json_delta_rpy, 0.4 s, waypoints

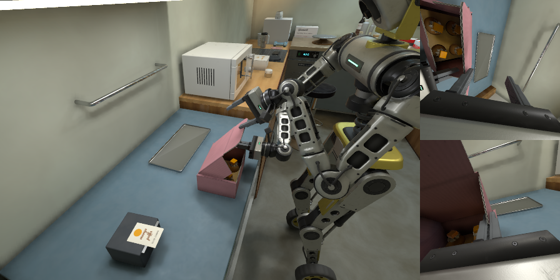R 477 18 115, 99 -16 0, -16 -99 -2, 2. L 474 95 291, 76 -22 -62, 59 -18 79, 71. Base. Camera 456 746 651, 14 -80 -58, -99 -16 -2

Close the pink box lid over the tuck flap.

{"right": {"position": {"x": 0.1, "y": 0.3, "z": 0.3}, "rotation": {"roll": 0.0, "pitch": -0.3, "yaw": -0.1}, "grip": 0.00}, "left": {"position": {"x": -21.4, "y": 6.6, "z": -50.0}, "rotation": {"roll": -0.2, "pitch": 0.0, "yaw": -1.1}, "grip": 0.65}, "base": {"forward": -0.3, "left": 0.1, "turn_left": 0.0}}
